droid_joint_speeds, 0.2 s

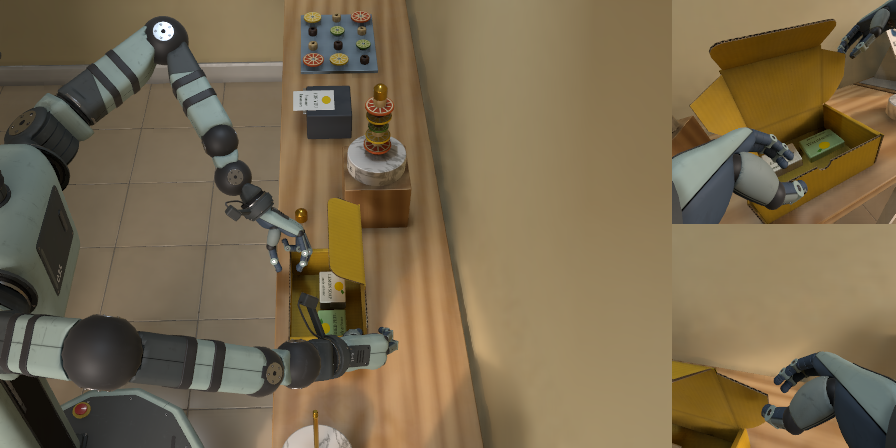R joints 129 28 17 91 -14 -1 11, 643 -145 184, 13 73 -67, 98 -19 -1, 25, tips 12 20 104, 20 58 105, 5 58 105, -8 34 55. L joints 116 43 44 119 14 21 -15, 509 81 96, 1 -58 -81, -100 -1 0, 27, tips 13 -20 105, 20 -59 105, 5 -59 105, -8 -34 55. Torso joints 739. Base. Camera 542 -844 1219, 4 68 -74, 100 -6 0

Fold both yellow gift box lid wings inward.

[-0.09, -0.05, 0.03, 0.07, 0.02, 0.19, 0.02, 0.70, -0.004, -0.008, 0.000, 0.000, 0.000, 0.000, 0.000, 0.005, 0.005, 0.000, 0.000, 0.000, -0.19, 0.01, -0.06, -0.11, -0.22, -0.04, -0.20, 0.76, 0.000, -0.003, 0.003, 0.000, 0.010, 0.005, 0.000, 0.007, 0.004, -0.005, 0.000, 0.000, 0.000, 0.000, 0.000, 0.00]
